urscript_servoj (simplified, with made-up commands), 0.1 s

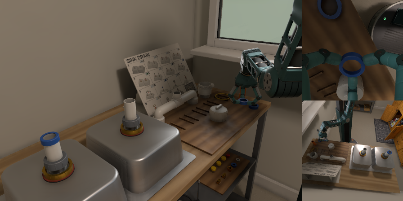R joints 91 12 86 -10 -58 -165, 54 -440 69, 0 -1 -100, 25 97 -1, 39, tips 0 -29 136, 24 14 136, -22 13 135. Torso joints 732. Base. Camera 431 532 553, 3 -90 -43, -100 -2 -4
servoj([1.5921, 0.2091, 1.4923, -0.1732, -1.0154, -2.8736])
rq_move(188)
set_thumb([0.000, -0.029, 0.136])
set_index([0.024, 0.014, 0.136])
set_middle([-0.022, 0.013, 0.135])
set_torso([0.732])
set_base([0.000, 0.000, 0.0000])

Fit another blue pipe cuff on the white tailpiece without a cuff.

servoj([1.4817, 0.1531, 1.6831, -0.2216, -1.1746, -2.8053])
rq_move(213)
set_thumb([0.000, -0.017, 0.130])
set_index([0.008, 0.002, 0.125])
set_middle([-0.007, 0.003, 0.126])
set_base([0.000, 0.000, -0.0004])
